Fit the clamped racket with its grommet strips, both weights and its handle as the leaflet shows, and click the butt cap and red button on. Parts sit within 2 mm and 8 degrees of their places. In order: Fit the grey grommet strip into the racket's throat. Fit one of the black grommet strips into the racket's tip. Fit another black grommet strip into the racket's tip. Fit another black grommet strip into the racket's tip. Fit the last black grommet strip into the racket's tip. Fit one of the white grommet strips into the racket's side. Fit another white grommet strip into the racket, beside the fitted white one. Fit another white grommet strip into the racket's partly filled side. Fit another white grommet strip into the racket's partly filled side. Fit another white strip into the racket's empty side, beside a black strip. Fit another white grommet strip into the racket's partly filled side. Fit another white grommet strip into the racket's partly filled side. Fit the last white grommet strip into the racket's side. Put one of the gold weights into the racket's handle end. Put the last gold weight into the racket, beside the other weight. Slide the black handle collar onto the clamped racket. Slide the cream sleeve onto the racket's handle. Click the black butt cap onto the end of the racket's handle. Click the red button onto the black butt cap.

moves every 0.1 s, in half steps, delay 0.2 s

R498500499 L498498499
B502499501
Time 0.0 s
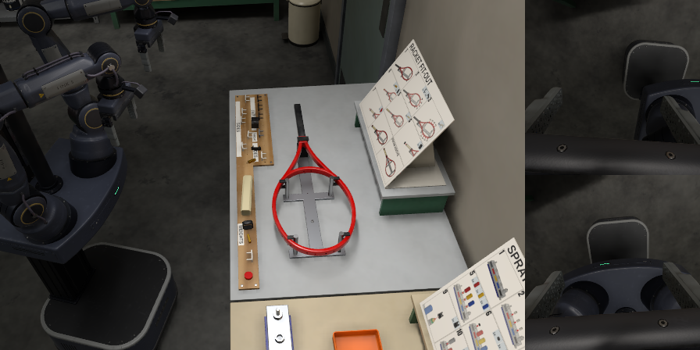C546 R398725512500600500476500403110e335671466 L407723597500600500476500403110e331672580

B508496504
B517491508
B527486512
R504500493 B534483516
B542479519
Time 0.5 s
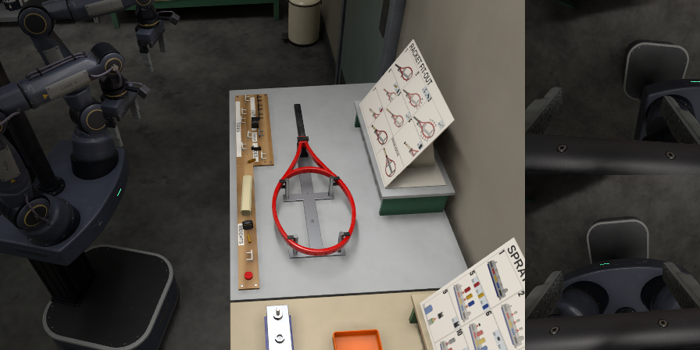C546 R403725509500600500478500402110e342671461 L411723595500600500478500402110e336672575

B549476522
B554473525
B558471527
B562469529
B564469529
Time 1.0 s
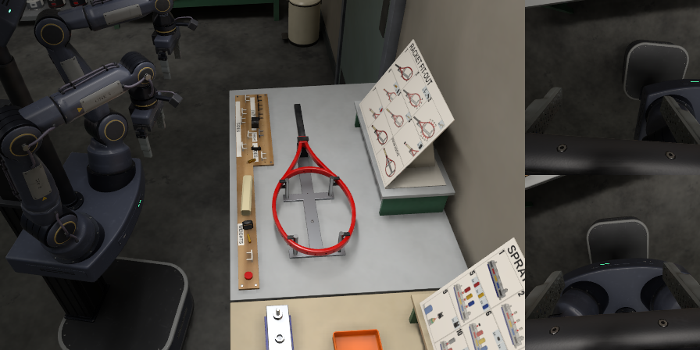C546 R427725498500600500486500401110e369671445 L427723583500600500486500401110e354672558

B564469529
B562470528
B560470528
B556472526
B553474525
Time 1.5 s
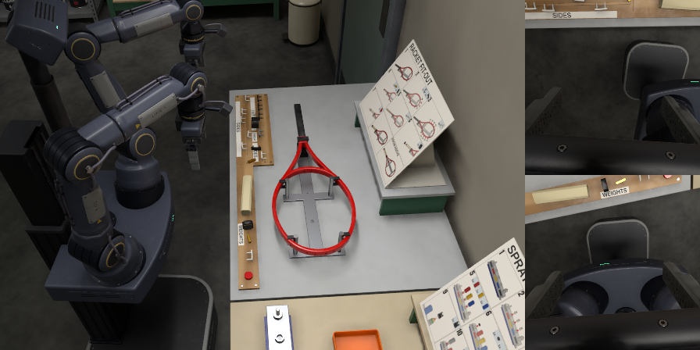C546 R459725486500600500497500400110e407671427 L450723571500600500496500400110e379672538

B547477521
B541479519
B533483515
B525488512
B516492507
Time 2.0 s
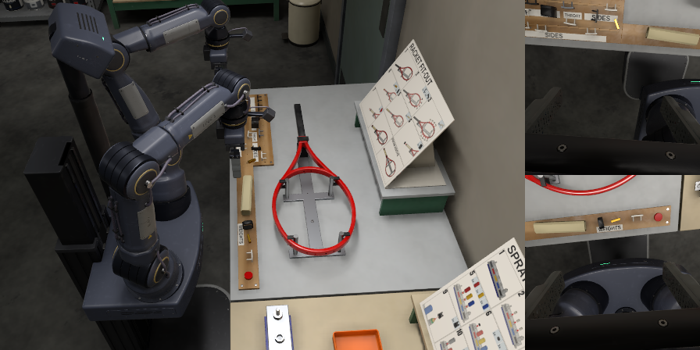C546 R482725479499600500504500400110e434671417 L466723564500600500504500400110e398672525

hold
hold
hold
hold
hold
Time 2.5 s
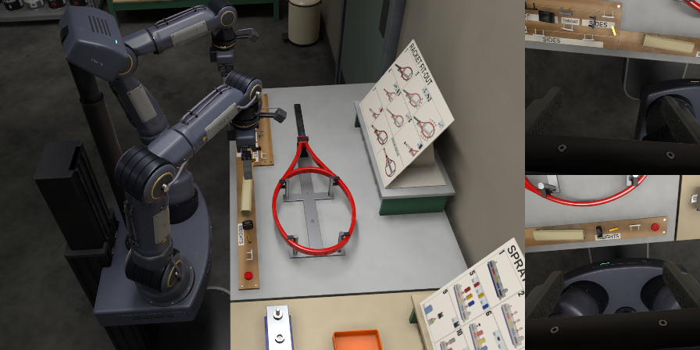C546 R485725479500600500506500400110e439671416 L469722563500600500505500400110e402672523

hold
hold
R499498473 L500514515
R501500442 L506534533
R503500410 L512556551
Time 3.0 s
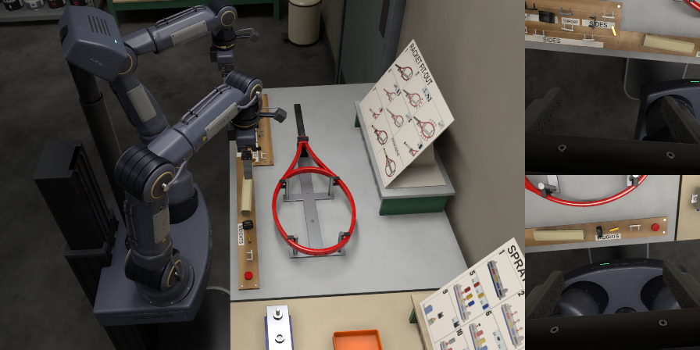C546 R486725477500600500506500400110e439671414 L469724564500600500505500400110e402672524

R504498389 L516570566
R503498377 L519580577
R504498373 L520584582
R504500373 L518584581
R504500373 L516582581
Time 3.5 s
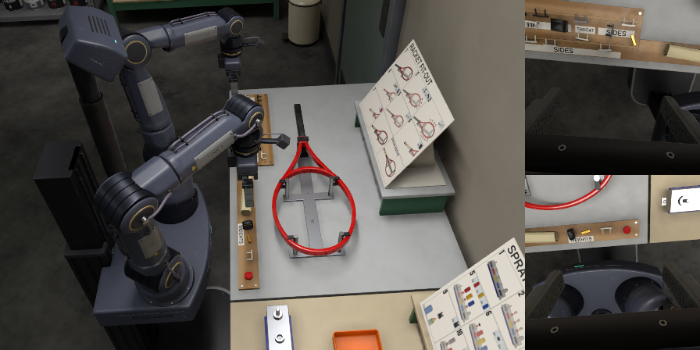C546 R487725449500600501506501400110e431674395 L474742581500600499505499400110e411672537

R504498373 L518582581
R504498373 L519582579
R504498373 L518576575
R505498371e468522465 L514566566
R505498371 L510550550
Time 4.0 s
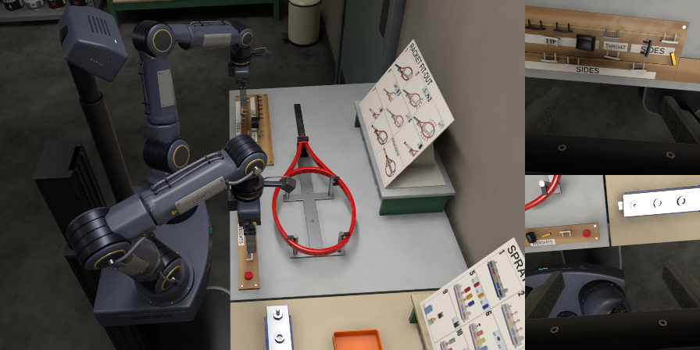C546 R489725415500600501506501400110e420679381 L479764602499600499505499400110e424677555

R504500375 L508532533
R504500381 L504516518
R503498393
R503498418
R503498443 L498498499
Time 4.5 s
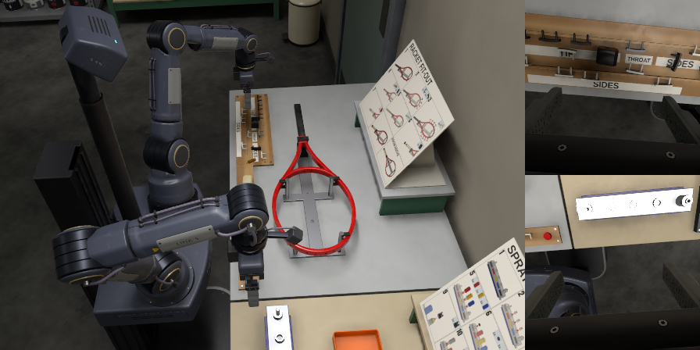C546 R490725384500600501506501400110e414682377 L481772610500600500505500400110e428681562

R501498471e503500497
hold
hold
hold
hold
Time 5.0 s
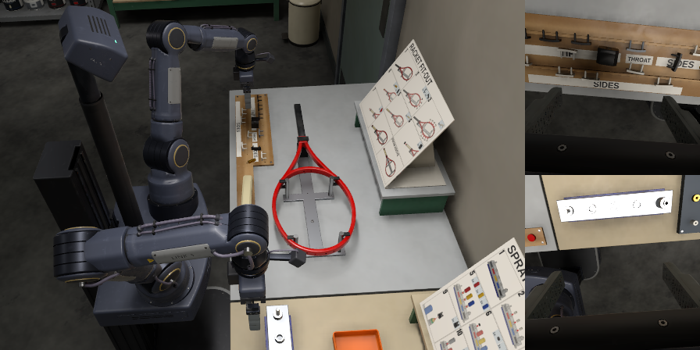C546 R491725377500600500506500400110e414682376 L481772610500600500505500400110e428681562

hold
L498496499
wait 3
L502518492500500500460
L508540484500500500460
L515566475500500500460
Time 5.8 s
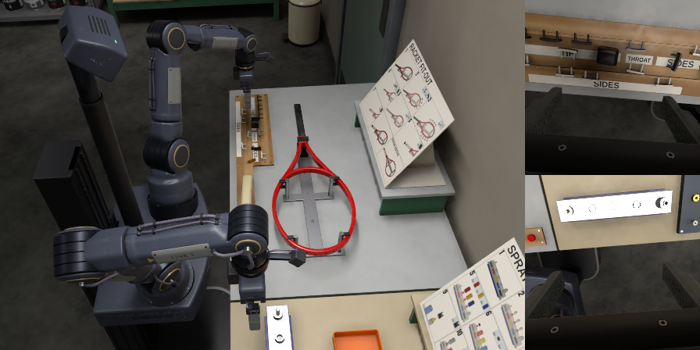C546 R491725377500600500505500400110e414682376 L481772610500600500505500400110e428681562

L520584470
L523592467501500498460e524528535
L522584471501500498460
L517568475500500500468
L511546482
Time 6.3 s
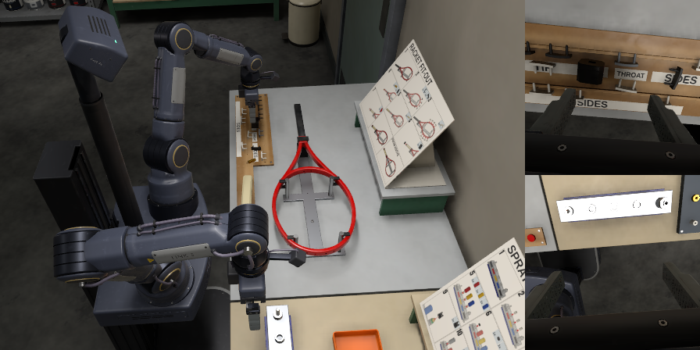C546 R491725377500600500505500400110e414682376 L486792603500600500505500400066e434687570

L504524491
L501506496
hold
hold
hold
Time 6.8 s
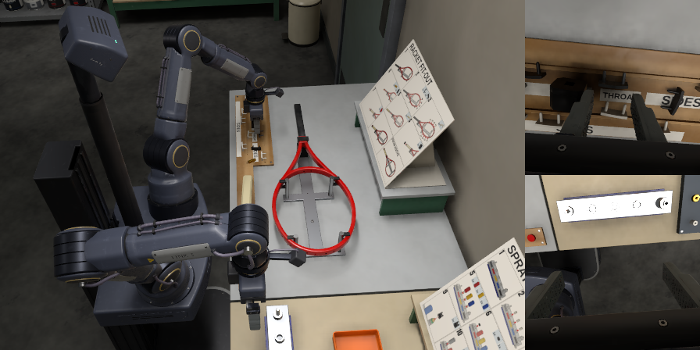C546 R491725377500600500505500400110e414682376 L488801600500600500505500400041e437690572

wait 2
L498514499501502498500
L498528499
L498532499500502500500
L500520500
L500510500
hold
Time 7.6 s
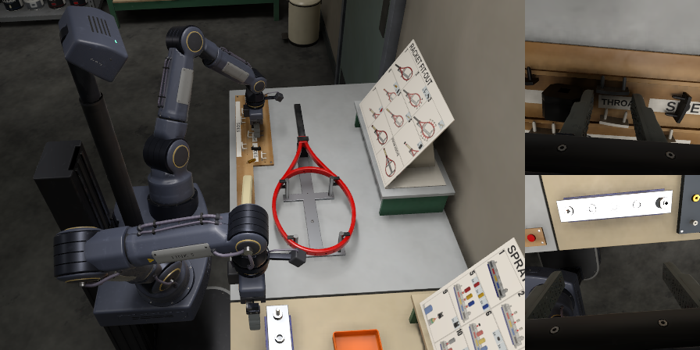C546 R491725377500600500505500400110e414682376 L488806600500600500504500400041e439692574

hold
L498498499500500500460
hold
hold
hold
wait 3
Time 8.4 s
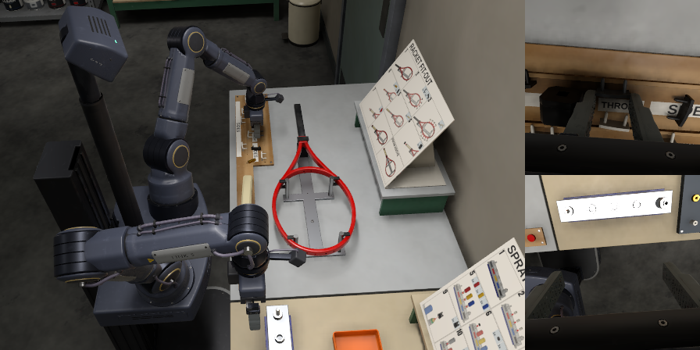C546 R491725377500600500505500400110e415682376 L488807600500600500504500400035e439692574

hold
L499476498
L502454492500504500500
R497500497 L520442472500522500500
L536442448500544500500
L553440423500562500500
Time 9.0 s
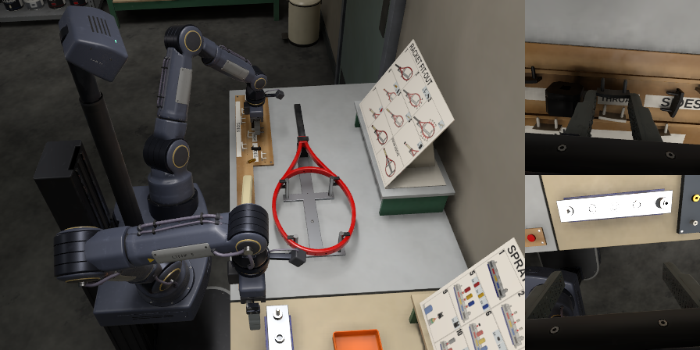C546 R491725377500600500506500400110e414682376 L490799598500600500498500400035e437689571

L563442409500572500500
L571444403500576500500
L570452405500576500500
L571456401500576500500
L572462399500576500500
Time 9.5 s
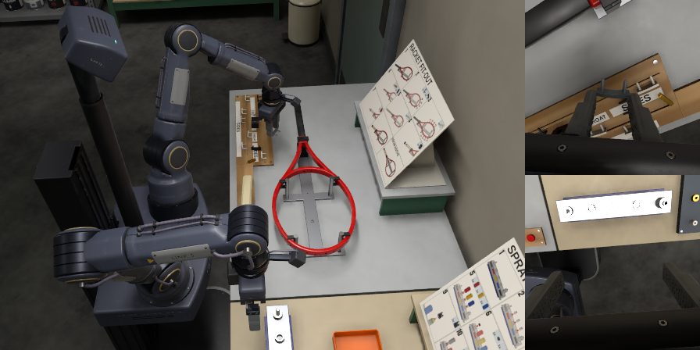C546 R491725376500600500505500400110e414682376 L507785575500600500439500421035e440686566

L572470397500574500500e552522505
L569482402498570499500
L562500413498564499500
L549518430500554500500
L530532458501538498500
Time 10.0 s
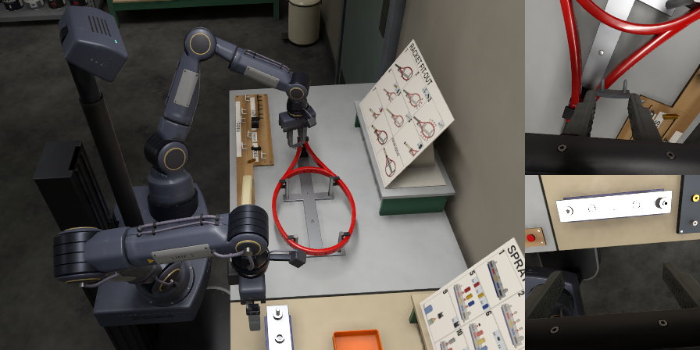C546 R491725376500600500505500400110e414682376 L526779549500600500403500476035e455692566

L513536481501524498500
L501524496
L498508499
L498500501
hold
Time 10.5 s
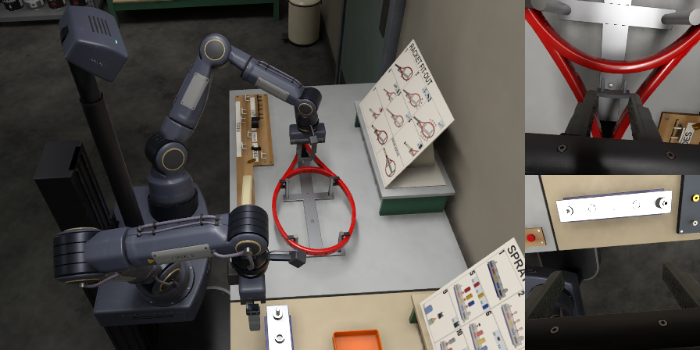C546 R491725376500600500505500400110e414683376 L530785543500600501400500495035e461696566

hold
hold
hold
hold
L498498501
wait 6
L500502500
L500506500
L499510502
L499510502
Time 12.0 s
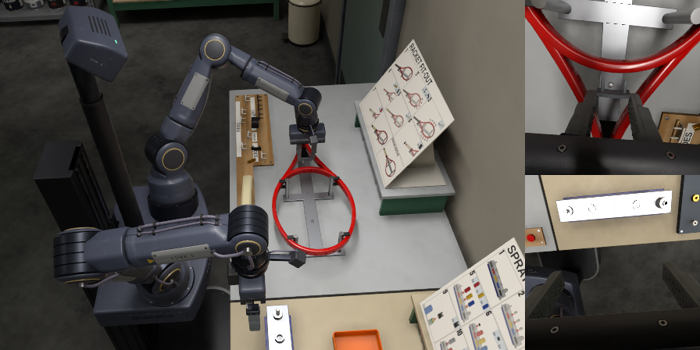C546 R491725376500600500505500400110e414682376 L530786544500600501400500495035e462697567

L498510501
L498510499
L498512499
L498510499
L498510499
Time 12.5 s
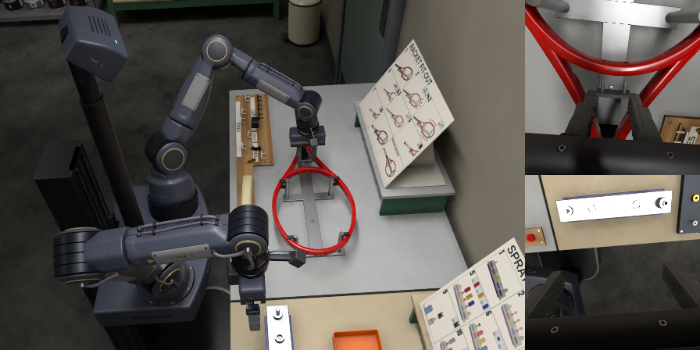C546 R491725376500600500505500400110e414682376 L530789544500600500400500495035e463698567

L498510501
L498508501
L498504499
L499502496
L500500492
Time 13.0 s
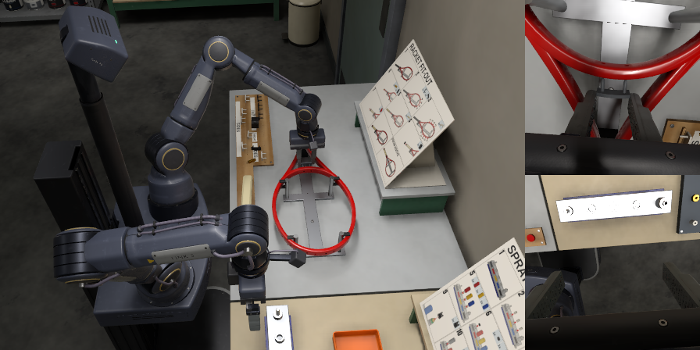C546 R491725376500600500505500400110e414682376 L530792544500600501400500495035e464699567

L499498489
L499498487
L497500487
L499500487
L499500489
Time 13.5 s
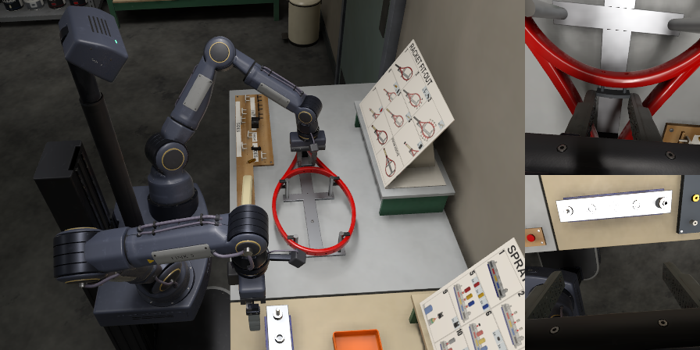C546 R491725376500600500505500400110e414682376 L531792541500600501400500495035e465699566

L498500491
hold
hold
L498498499
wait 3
L498498499500500500510
L498498499500500500506
hold
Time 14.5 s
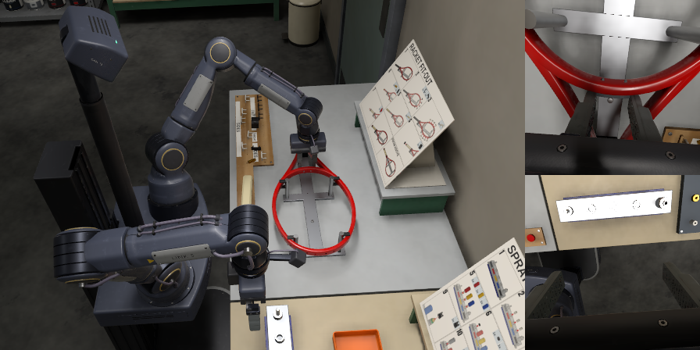C546 R491725376500600500505500400110e414682376 L531792540500600501400500495035e465699566

hold
L498492501
L498472501
L492454508498502499500
L474452522
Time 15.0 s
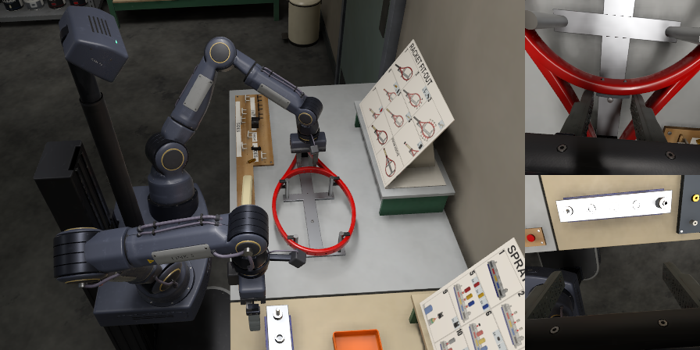C546 R491725376500600500505500400110e414682376 L531790540500600501400500495041e464698565

L451468543500504500500
L427486564500506500500
L412502576500508500500
L404516582500508500500
L404526580500508500500
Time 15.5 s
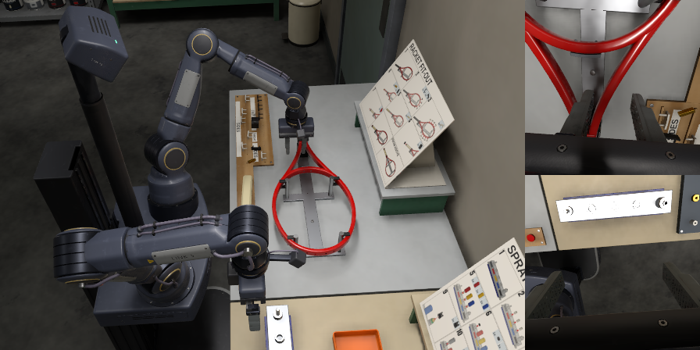C546 R491725376500600500506500400110e414682376 L517783552501600500400501500041e448689567

L407534577499506502500
L408542575499506502500
L421548566500508500500
L433550557
L457544536502504501500
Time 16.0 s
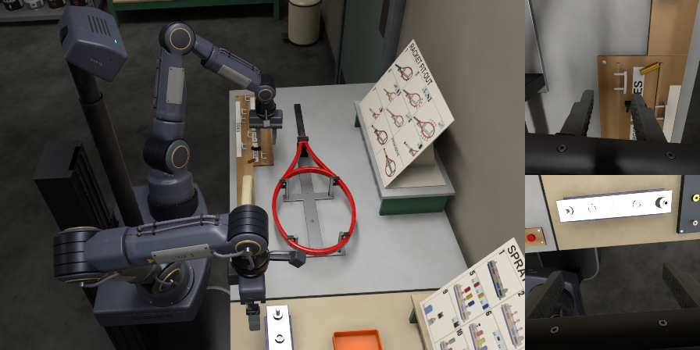C546 R491725376500600500505500400110e414682376 L493793572500600499400500506041e433685567

L477536519
L488520505500502500500
L496506501
hold
hold
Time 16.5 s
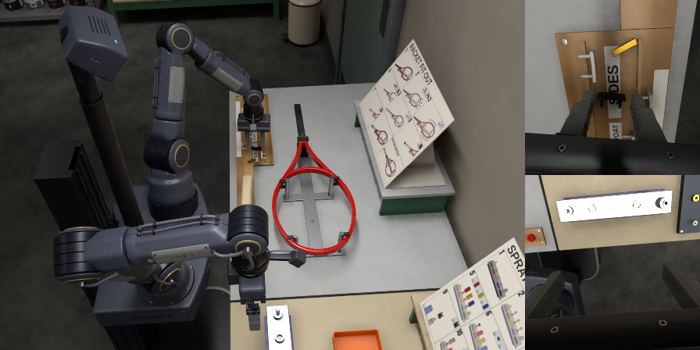C546 R491725376500600500505500400110e414682376 L487801577500600500400500509041e432686569

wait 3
L500514500
L500528500500498500500
L500530500
L498522499
L498510499
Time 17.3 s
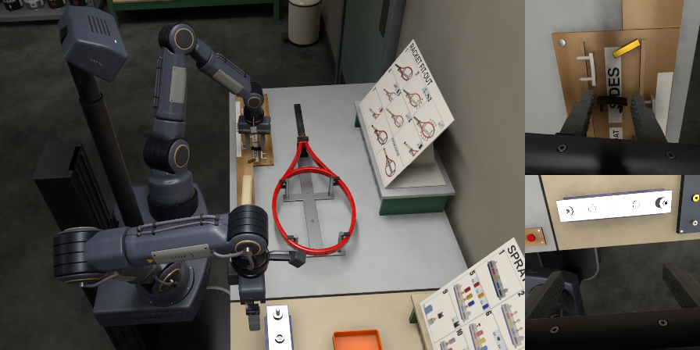C546 R491725377500600500505500400110e414682376 L487805577500600500400500508041e434689572

L498502499
hold
L498500499502500501460
hold
hold
L498498499
